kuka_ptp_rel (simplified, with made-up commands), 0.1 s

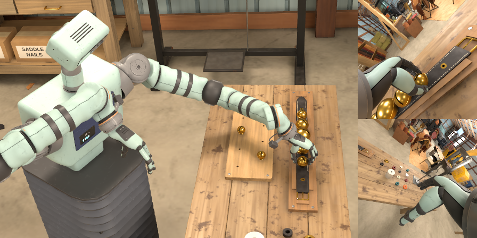R joints 125 75 -74 122 -121 106 -138, 438 -142 1178, 0 0 -100, 100 0 0, 81, tips 13 -10 103, 18 89 104, 3 90 105. L joints 48 47 -21 74 54 -88 71, 643 399 845, 0 0 -100, -88 -47 0, 33, tips 13 -16 105, 18 -62 106, 4 -62 106. Torso joints 214. Base. Camera 1243 -840 2123, -53 58 -61, 79 61 -11

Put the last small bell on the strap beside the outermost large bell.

L: GRIP(37.3)
L: SET_thumb({thumb_x 0.1, thumb_y 1.9, thumb_z 0.1})
L: SET_index({index_x -0.1, index_y -1.6, index_z 0.0})
L: SET_middle({middle_x -0.1, middle_y -1.9, middle_z 0.0})
